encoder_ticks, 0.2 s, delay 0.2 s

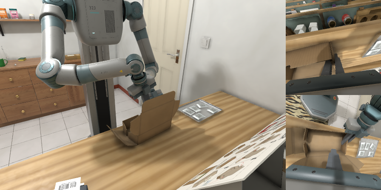R joints 50 17 -65 92 62 -83 62, 558 39 149, -2 34 -94, -3 94 34, 0. L joints 5 22 -42 110 -14 -73 48, 533 158 32, 68 7 -73, -1 100 8, 11. Torso joints 904. Base. Camera 1108 -373 567, -74 50 -45, 55 83 2
2622,2241,1308,3100,2758,1101,2754,0,2104,2294,1567,3305,1886,1219,2594,11,904,0,0,2048

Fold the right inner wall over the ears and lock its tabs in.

2525,2464,1445,3161,2958,1205,2529,0,2104,2294,1566,3302,1884,1220,2593,10,904,0,0,2048
